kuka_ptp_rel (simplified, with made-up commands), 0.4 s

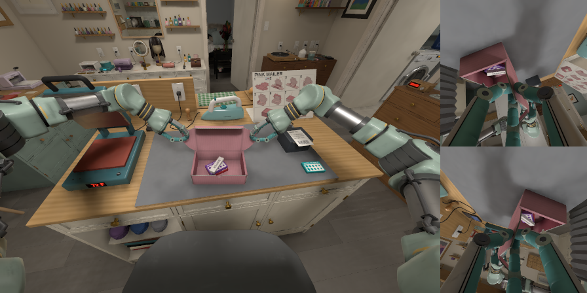R joints 79 45 -70 85 -91 83 24, 573 -145 1024, 8 69 -72, -98 18 7, 0, tips 0 -8 146, 6 4 145, -4 5 146. L joints 102 43 -108 84 -59 63 17, 577 133 1025, 7 -69 -72, 98 16 -7, 0, tips 0 8 146, 5 -4 145, -5 -5 145. Torso joints 364. Base. Head -1 43. Camera 110 -1 1403, 73 -1 -69, -2 -100 0

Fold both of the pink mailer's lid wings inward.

R: PTP_REL {A1 -0.32, A2 3.85, A3 -1.34, A4 13.84, A5 -10.62, A6 -10.13, A7 28.56}
R: GRIP(42.8)
L: PTP_REL {A1 7.53, A2 1.67, A3 -9.21, A4 13.84, A5 -9.17, A6 -18.83, A7 32.93}
L: GRIP(43.7)
SET_torso({t1 -0.9})
